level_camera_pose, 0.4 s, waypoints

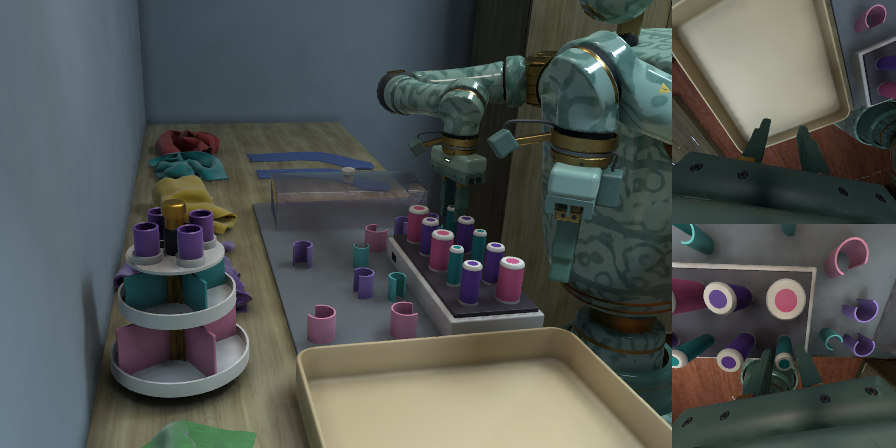R 238 439 1214, 0 100 0, -45 0 89, 31. L 268 310 702, 0 100 -1, 41 1 91, 37. Base. Camera 1331, 1 36 93, 100 -4 0
R559610554500600500455500589031 L567577426500600499541501591037 B500500500

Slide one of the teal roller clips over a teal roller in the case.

R559602554500600500453500588031
